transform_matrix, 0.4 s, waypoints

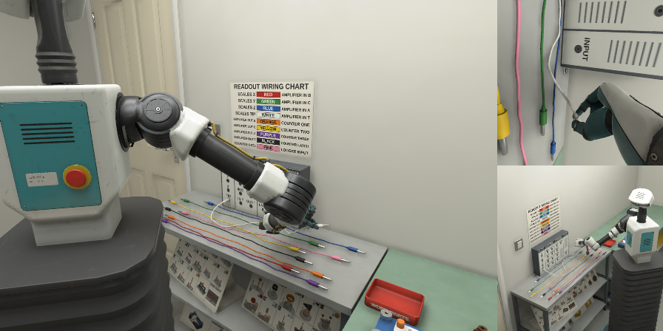R 270 -669 76, -21 -76 -61, 96 -29 3, 2, tips 14 36 124, 16 60 126, 7 45 63, -10 43 56, -21 41 51. Base. Camera -671 -257 595, 95 -17 -28, -18 -98 -2
matrix: 0.199 0.956 -0.214 0.270 0.582 -0.291 -0.760 -0.669 -0.789 0.027 -0.614 0.076; gripper: 0.002; thumb: 0.014 0.036 0.124; index: 0.016 0.060 0.126; middle: 0.007 0.045 0.063; ring: -0.010 0.043 0.056; little: -0.021 0.041 0.051
base: 0.000 0.000 0.000

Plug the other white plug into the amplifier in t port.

matrix: -0.029 0.999 0.027 0.357 0.599 0.039 -0.800 -0.575 -0.800 -0.007 -0.600 0.069; gripper: 0.000; thumb: 0.016 0.054 0.118; index: 0.018 0.042 0.120; ring: -0.011 0.043 0.056; little: -0.021 0.042 0.051
